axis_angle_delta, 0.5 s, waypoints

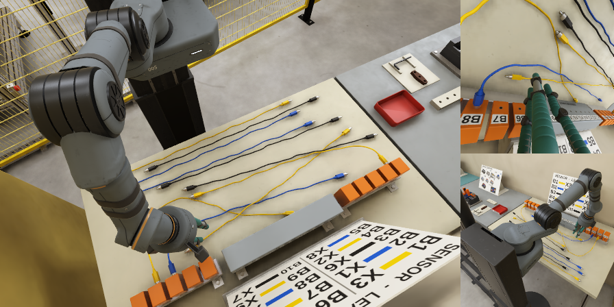R 561 -95 929, -3 25 -97, -93 35 12, 30. Base. Camera 730 -47 1683, -42 17 -89, 44 90 -4

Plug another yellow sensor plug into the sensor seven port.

position: 1.7 -2.2 -4.7; rotation: 0.26 0.49 0.83 0.6
base: 0.0 0.0 0.0
